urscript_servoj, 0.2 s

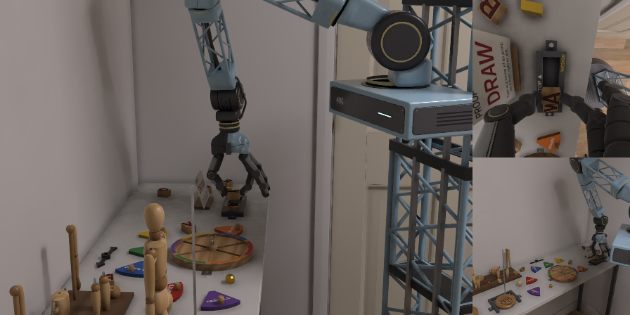R joints 25 61 -36 122 80 30 81, 326 -419 64, -5 2 -100, -91 42 6, 31, tips 0 -29 176, 30 95 176, 0 26 178, -30 96 176. Torso joints 700. Camera 947 1396 647, -32 -92 -25, -94 33 -1
servoj([0.4327, 1.0574, -0.6285, 2.1360, 1.3892, 0.5245, 1.4080])
rq_move(203)
set_thumb([0.000, -0.029, 0.176])
set_index([0.030, 0.095, 0.176])
set_middle([0.000, 0.026, 0.178])
set_ring([-0.030, 0.096, 0.176])
set_torso([0.700])

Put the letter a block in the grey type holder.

servoj([0.4351, 1.0638, -0.6221, 2.1347, 1.4008, 0.5211, 1.4127])
rq_move(227)
set_thumb([0.000, -0.021, 0.174])
set_index([0.030, 0.096, 0.175])
set_middle([0.000, 0.015, 0.175])
set_ring([-0.030, 0.095, 0.176])
